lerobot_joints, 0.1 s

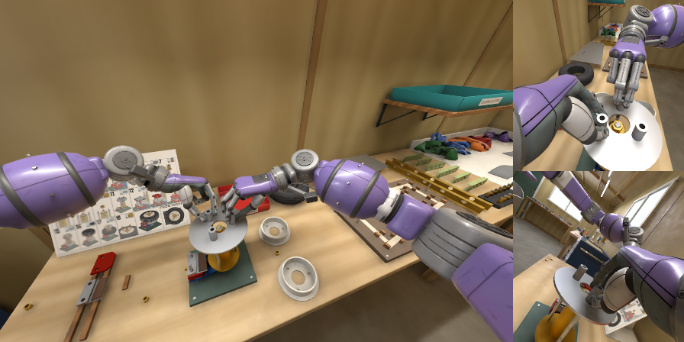R joints 90 28 -71 81 132 -61 -71, 469 67 1036, -15 51 -84, -22 82 54, 10, tips 14 35 124, 24 60 126, 5 60 125, -10 43 56. L joints 99 60 -81 98 120 -53 -3, 480 136 1030, -36 -45 -82, -78 63 0, 13, tips 15 -30 124, 24 -57 126, 6 -58 126, -10 -40 66. Torso joints 464. Base. Head 1 33. Camera 160 2 1372, 84 2 -54, 2 -100 0
{"right_j1.pos": 89.7, "right_j2.pos": 27.6, "right_j3.pos": -70.6, "right_j4.pos": 80.5, "right_j5.pos": 132.4, "right_j6.pos": -61.2, "right_j7.pos": -71.3, "right_grip.pos": 10, "right_thumb_x.pos": 13.9, "right_thumb_y.pos": 35.0, "right_thumb_z.pos": 123.5, "right_index_x.pos": 23.7, "right_index_y.pos": 59.6, "right_index_z.pos": 125.7, "right_middle_x.pos": 5.3, "right_middle_y.pos": 59.5, "right_middle_z.pos": 125.3, "right_ring_x.pos": -10.0, "right_ring_y.pos": 42.8, "right_ring_z.pos": 55.9, "left_j1.pos": 98.5, "left_j2.pos": 60.2, "left_j3.pos": -81.0, "left_j4.pos": 97.7, "left_j5.pos": 120.0, "left_j6.pos": -52.6, "left_j7.pos": -2.9, "left_grip.pos": 13, "left_thumb_x.pos": 15.3, "left_thumb_y.pos": -29.6, "left_thumb_z.pos": 124.4, "left_index_x.pos": 23.6, "left_index_y.pos": -57.4, "left_index_z.pos": 125.7, "left_middle_x.pos": 6.4, "left_middle_y.pos": -57.6, "left_middle_z.pos": 125.7, "left_ring_x.pos": -10.0, "left_ring_y.pos": -40.4, "left_ring_z.pos": 65.7, "t1.pos": 464.3, "forward.pos": 0.0, "left.pos": 0.0, "turn_left.pos": 0.0, "pan.pos": 1.1, "tilt.pos": 32.8}

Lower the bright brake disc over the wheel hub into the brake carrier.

{"right_j1.pos": 89.6, "right_j2.pos": 27.7, "right_j3.pos": -70.4, "right_j4.pos": 80.6, "right_j5.pos": 132.7, "right_j6.pos": -61.3, "right_j7.pos": -71.4, "right_grip.pos": 0, "right_thumb_x.pos": 18.3, "right_thumb_y.pos": 56.0, "right_thumb_z.pos": 115.5, "right_index_x.pos": 20.8, "right_index_y.pos": 44.9, "right_index_z.pos": 119.8, "right_middle_x.pos": 5.3, "right_middle_y.pos": 48.3, "right_middle_z.pos": 119.4, "right_ring_x.pos": -9.9, "right_ring_y.pos": 42.4, "right_ring_z.pos": 56.2, "left_j1.pos": 98.5, "left_j2.pos": 60.2, "left_j3.pos": -81.0, "left_j4.pos": 97.8, "left_j5.pos": 120.0, "left_j6.pos": -52.6, "left_j7.pos": -2.9, "left_grip.pos": 0, "left_thumb_x.pos": 17.3, "left_thumb_y.pos": -48.6, "left_thumb_z.pos": 118.4, "left_index_x.pos": 21.6, "left_index_y.pos": -46.4, "left_index_z.pos": 121.7, "left_middle_x.pos": 5.4, "left_middle_y.pos": -51.6, "left_middle_z.pos": 121.7, "left_ring_x.pos": -10.0, "left_ring_y.pos": -40.4, "left_ring_z.pos": 62.7, "t1.pos": 464.5, "forward.pos": 0.0, "left.pos": 0.0, "turn_left.pos": 0.0, "pan.pos": 1.3, "tilt.pos": 32.7}
